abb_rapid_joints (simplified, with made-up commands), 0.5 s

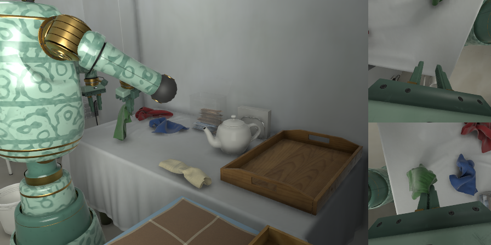R joints 59 24 -73 114 81 -100 15, 408 0 156, 19 30 -93, 97 9 22, 2. L joints 49 55 -61 120 98 -110 3, 382 249 124, 1 -2 -100, -100 0 -1, 31. Torso joints 346. Base. Camera -338 -1048 495, 68 66 -31, 68 -73 -5
T_ROB_R: MoveAbsJ [59.1,23.6,-73.3,113.8,81.2,-100.5,15.0], v10, fine, tool0;
T_ROB_R: g_MoveTo 2.2;
T_ROB_L: MoveAbsJ [48.7,55.3,-61.3,120.2,97.6,-109.9,3.1], v10, fine, tool0;
T_ROB_L: g_MoveTo 31.2;
Set_torso [346.1];
Set_base [0.0,0.0,0.0];

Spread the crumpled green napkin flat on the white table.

T_ROB_R: MoveAbsJ [61.4,34.2,-68.8,127.8,81.4,-100.9,20.6], v150, fine, tool0;
T_ROB_R: g_MoveTo 3.3;
T_ROB_L: MoveAbsJ [44.5,52.9,-57.1,118.7,96.5,-98.7,-4.1], v100, fine, tool0;
T_ROB_L: g_MoveTo 34.2;
Set_base [0.0,0.1,0.0];
